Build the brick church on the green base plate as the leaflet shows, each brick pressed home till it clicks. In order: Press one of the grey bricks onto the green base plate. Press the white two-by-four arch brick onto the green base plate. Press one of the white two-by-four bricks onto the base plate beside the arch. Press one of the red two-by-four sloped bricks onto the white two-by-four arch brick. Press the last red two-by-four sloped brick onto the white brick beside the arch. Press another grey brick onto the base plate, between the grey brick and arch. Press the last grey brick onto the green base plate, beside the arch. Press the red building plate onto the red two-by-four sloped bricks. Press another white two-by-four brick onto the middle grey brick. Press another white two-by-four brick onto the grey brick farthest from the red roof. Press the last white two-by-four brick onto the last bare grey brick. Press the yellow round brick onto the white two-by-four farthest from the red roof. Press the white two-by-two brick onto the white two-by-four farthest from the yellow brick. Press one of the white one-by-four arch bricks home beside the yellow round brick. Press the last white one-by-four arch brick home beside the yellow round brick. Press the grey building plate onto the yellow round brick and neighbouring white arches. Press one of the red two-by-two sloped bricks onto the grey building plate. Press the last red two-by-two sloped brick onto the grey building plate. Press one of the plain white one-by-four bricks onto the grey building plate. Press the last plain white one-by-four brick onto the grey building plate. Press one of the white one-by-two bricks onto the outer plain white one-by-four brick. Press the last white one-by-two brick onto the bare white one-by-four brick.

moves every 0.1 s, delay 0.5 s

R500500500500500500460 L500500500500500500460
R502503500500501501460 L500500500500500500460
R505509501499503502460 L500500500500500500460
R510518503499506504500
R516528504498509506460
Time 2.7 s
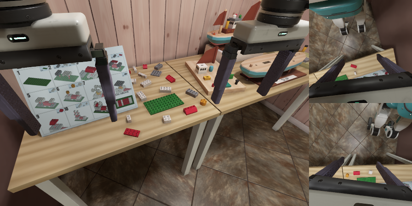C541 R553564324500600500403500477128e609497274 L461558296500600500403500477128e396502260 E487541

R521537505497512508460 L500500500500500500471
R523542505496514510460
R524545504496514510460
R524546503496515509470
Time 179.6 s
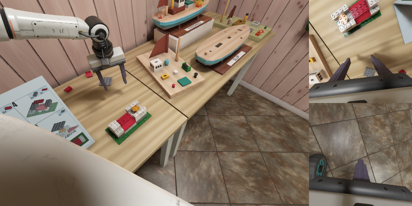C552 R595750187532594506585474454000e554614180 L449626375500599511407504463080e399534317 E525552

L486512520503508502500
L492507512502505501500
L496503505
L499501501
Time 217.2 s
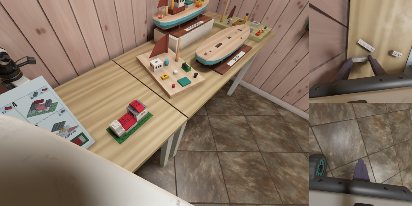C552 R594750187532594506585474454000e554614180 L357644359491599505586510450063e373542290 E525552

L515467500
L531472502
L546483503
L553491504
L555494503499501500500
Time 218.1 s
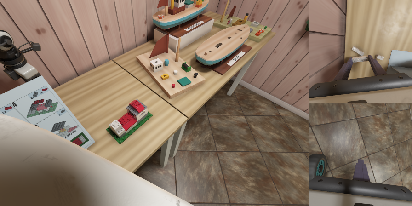C552 R594750187532594506585474454000e554614180 L376628361491599506586511450063e371540286 E525552

L555493495499502498500
L555492493499502498500e514497519
L555491491498503498500
L554491489498503497500
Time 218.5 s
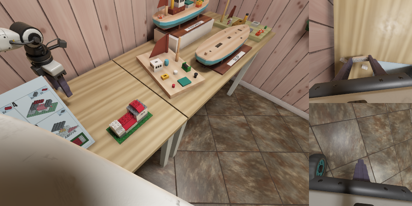C552 R594750187532594506585474454000e554614180 L398626361491599505585511449063e374540291 E525552

L553492488498504497500
L553492488498504497500
L554493488499504498500
L554495488499504498500e527496523
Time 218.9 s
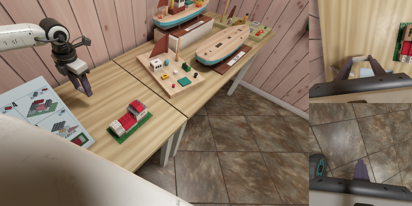C552 R594750187532594506585474454000e555614180 L426622358493600503583507445063e381540301 E525552

L554497488499505498500
L553498489499506498500
L549499490499505499500
L543499491500504499500
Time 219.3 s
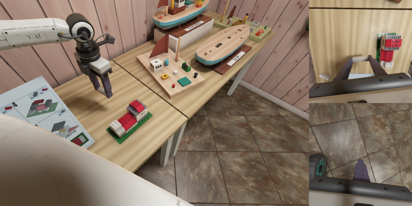C552 R595750187532594506585474454000e555614180 L447619353497600501581503441063e387540308 E525552

L531500493500503499500
L518501496500502499500
L508500499
L502500500
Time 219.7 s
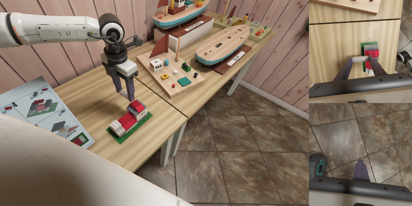C552 R594750187532594506585474454000e555614180 L473618348499600500575501434063e405539321 E525552

hold
L500500500
hold
L500500500502500502500
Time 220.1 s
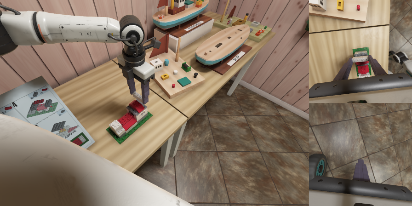C552 R595750187532594506585474454000e555614180 L483618345500600500573500432063e412540324 E525552

L500500500504500504500
L500500500505500504500
L500500500504500504500
L500500500502500503500
hold
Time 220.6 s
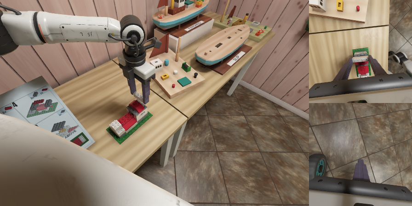C552 R595750187532594506585474454000e555614180 L483618345499600501573502432063e412540324 E525552

hold
hold
hold
L500505500
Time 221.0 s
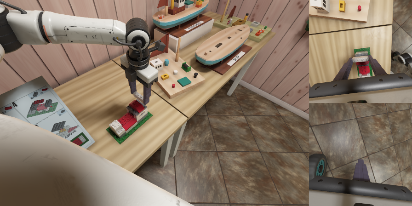C552 R594750187532594506585474454000e554614180 L483618345493600507573510432063e415539325 E525552

L500510501
L500514500e502502501
L500516499
L500512500
L500509500
L500507500
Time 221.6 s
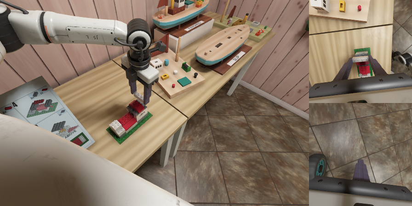C552 R594750187532594506585474454000e555614180 L483620346493599507573510432063e416540325 E525552

L499510500
L499513500
L499515500500500500500
L499513499
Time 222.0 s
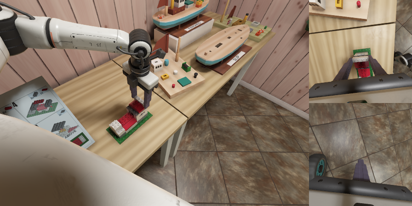C552 R595750187532594506585474454000e555614180 L483625346493600507573510432063e416541326 E525552

L498512499
L499508499
L499504499
L499503499
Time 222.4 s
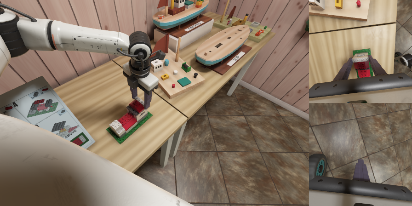C552 R595750187532594506585474454000e555614180 L483626346494600507573509432063e416542326 E525552

hold
hold
L499503499500500501510
hold
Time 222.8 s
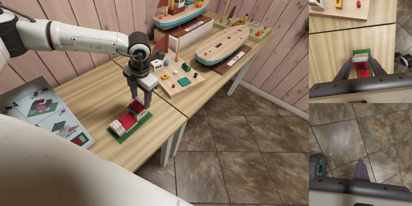C552 R595750187532594506585474454000e555614180 L483626346494600507573509432063e416542326 E525552

hold
hold
hold
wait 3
L500494500
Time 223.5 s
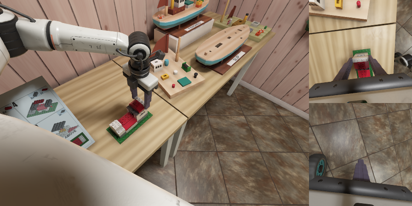C552 R594750187532594506585474454000e555614180 L483627346494600507573509432073e416542325 E525552

L499486500
L491478502499502501500
L479474504499503501507
L464484506498504501500
L452498509497506502500
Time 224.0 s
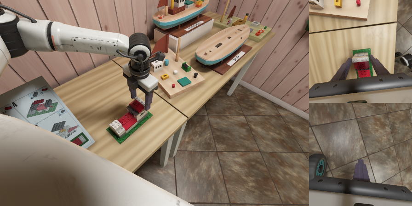C552 R594750187532594506585474454000e555614180 L483627345493600507573510432073e416542325 E525552

L447506510497507503500
L446509510498507503500
L446509510498507502500e470499479
L446507511497507502500
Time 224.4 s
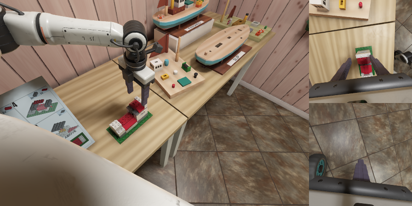C552 R594750187532594506585474454000e554614180 L476617347493600507571510430073e407538322 E525552

L446505511497506502500
L446506510498506502500
L446505511498507503500
L446505511497507503500
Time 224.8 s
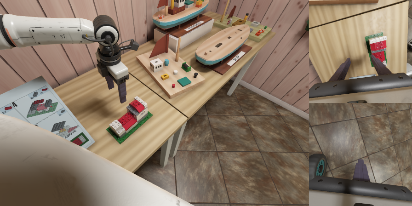C552 R594750187532594506585474454000e554614180 L453620351490599503562509422080e393539313 E525552

L447506511497507502500
L447508510498507502500
L447510510498507502500
L447512510497507502500
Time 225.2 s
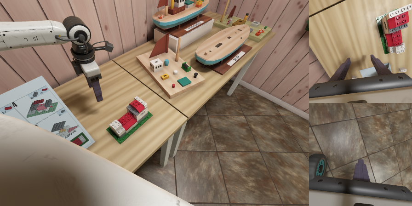C552 R595750187532594506585474454000e555614180 L428622356488599500554507416080e383540304 E525552

L448514510497507502500
L449516510498506502500
L454516510498506502500
L460514509498506502500
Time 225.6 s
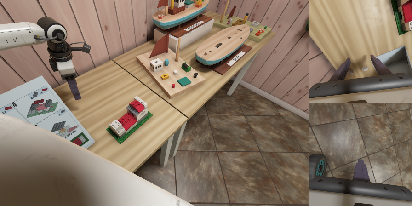C552 R595750187532594506585474454000e555614180 L407625360485599498546505411080e379540299 E525552

L472510506499504501500
L483506503500502501500e504499505
L492503502
hold
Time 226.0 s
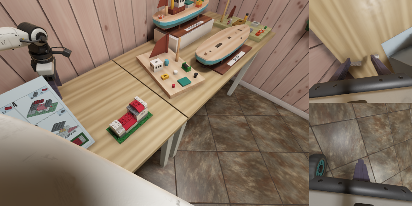C552 R595750187532594506585474454000e555614180 L381632365482598495536501407080e380542299 E525552

L500500500
hold
L500501500
L500507498
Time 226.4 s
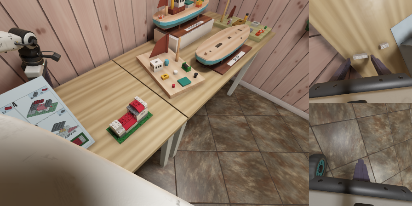C552 R595750187532594506585474454000e555614180 L370636367481598493531500405080e381543302 E525552

L500514497500499500500
L500516498
L499514499500500500460
L500509500500500500460
L500504500500500500460
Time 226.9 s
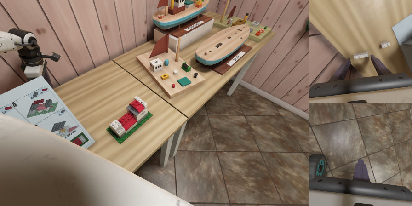C552 R594750187532594506585474454000e555614180 L370637367480598494531500405080e381543302 E525552

L500500500500500500460
L500500500500500500490
L500500500500500500490
L500500500500500500490
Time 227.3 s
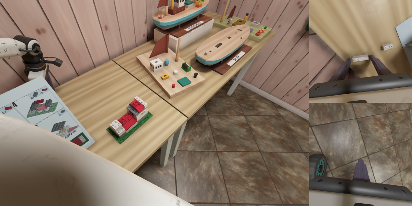C552 R595750187532594506585474454000e555614180 L369643367480598494531500405080e383545303 E525552

hold
hold
hold
hold
hold
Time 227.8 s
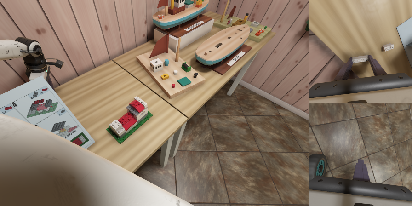C552 R594750187532594506585474454000e555614180 L370643367480598494531500405062e383545303 E525552

L500494500
L500486499
L505475498
L512468497499499500500
L527471493499496500500
L542480488500494500500
L549488486500493500500
L551492486499493499500
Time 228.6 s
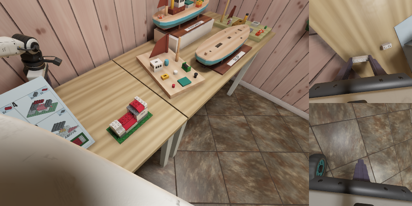C552 R595750187532594506585474454000e555614180 L370637366480598494531501405062e381543301 E525552

L552493486499493499500
L551492485500493499500
L551490485500493499500
L551490486499493500500e511495514
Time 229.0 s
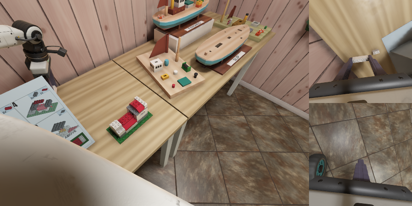C552 R594750187532594506585474454000e555614180 L387627362480598493539501408062e378541298 E525552

L551489486499493500500e514494517
L551489486500493499500e515496517
L550490486500492499500
L550491486499492500500
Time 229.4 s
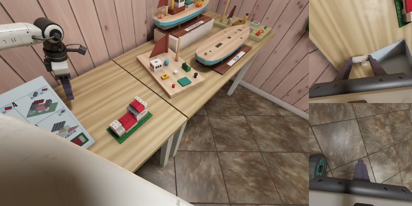C552 R595750187532594506585474454000e555614180 L410623355482598491548501412062e381540301 E525552

L551494485499493500500
L552496485500493500500
L551498486500493500500e530497521
L551501487500493499500e532497520
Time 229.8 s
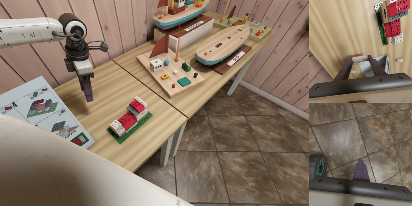C552 R595750187532594506585474454000e555614180 L432619349483598489558501418062e388538309 E525552

L547502487500493499500
L540503488500494500500
L528502493500496500500
L517501496
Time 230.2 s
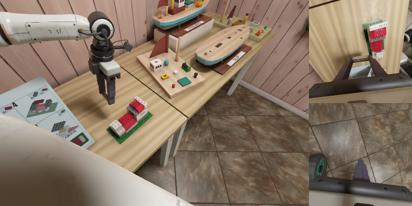C552 R595750187532594506585474454000e555614180 L456617342484598487566501425062e400538318 E525552

L508500498500499499500
L502500499
hold
hold
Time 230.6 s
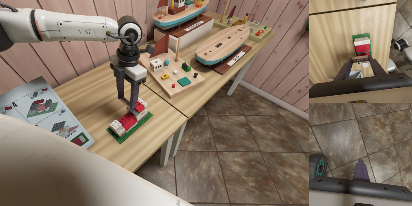C552 R594751187532595506585474454000e555614180 L473618337485598485573501431062e413538324 E525552

L499505500
L499510500499500500500
L500514500
L501515501
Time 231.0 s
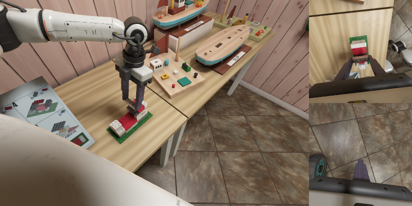C552 R595750187532594506585474454000e555614180 L475618337486598485573501432062e414538325 E525552

L500513501
L500509500
L500507500
L500508500501500499500
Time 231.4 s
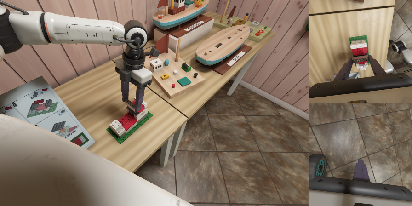C552 R595750187532594506585474454000e555614180 L475622337485598484573500432062e415540325 E525552

L500511499
L499511499
L499512499
hold
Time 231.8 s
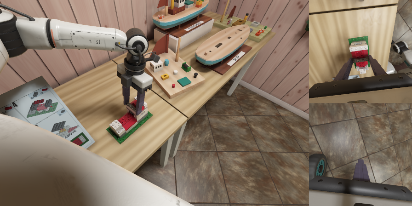C552 R595750187532594506585474454000e555614180 L475625337485598484573500432062e415542325 E525552

L499508500
L500504500499500500500
L500503500
hold
L500503500500500500500
hold
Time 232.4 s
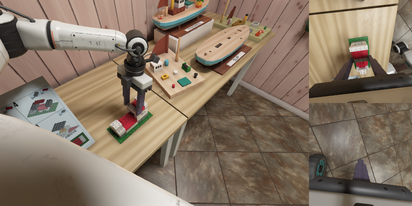C552 R594751187532594506585474454000e555614181 L475626338486598485573500432062e415542326 E525552

L499503500500500500510
hold
hold
L500501500
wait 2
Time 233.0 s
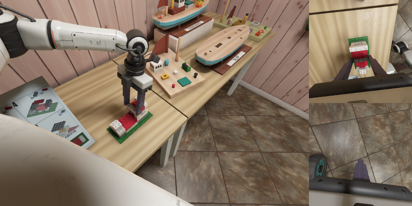C552 R594750187532594506585474454000e555614180 L475626337486598485573500432062e415542325 E525552

hold
L500494500
L499487500
L497478497
L494472491499501501476
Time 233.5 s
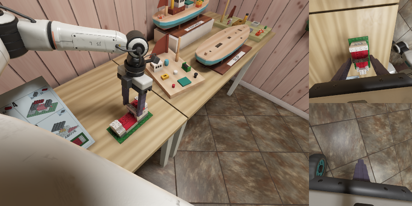C552 R594750187532594506585474454000e555614180 L475627337485598485573500432072e415542325 E525552

L484477478498502502500e485488494
L474487465497503503500e477492490
L469495459496503504500e475498488
L468499458496503504500e476501487
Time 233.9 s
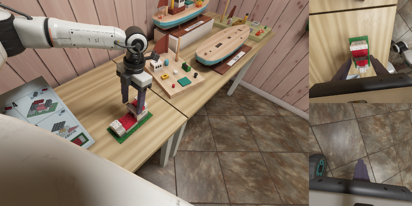C552 R594750187532594506585474454000e555614180 L474621336486598485573500432072e414540325 E525552

L468501458496504504500e477502486
L469503458496504504500e478503486
L470511460496503504500
L472519462496503504500
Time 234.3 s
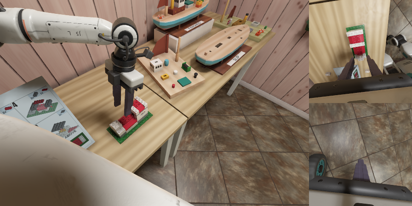C552 R595750187532594506585474454000e555614180 L465614323481597482570501429048e405537321 E525552

L475527466496503503500
L478532470497502503500
L481532475497502502500
L485528480498502502500
